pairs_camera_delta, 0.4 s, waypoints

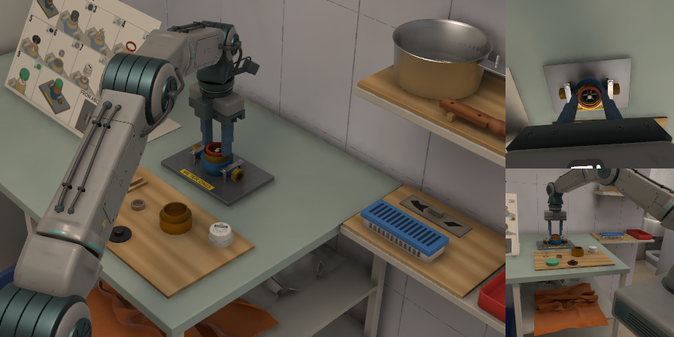R -71 -49 1678, -1 83 56, 71 40 -58, 44. Base. Camera 1786, 2 -82 -57

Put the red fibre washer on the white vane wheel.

position x=+0 y=+3 z=+2 rotation rx=+0.5 ry=+0.2 rz=+0.2 grip=-5 | base forward=+1 left=+0 turn_left=+0.0
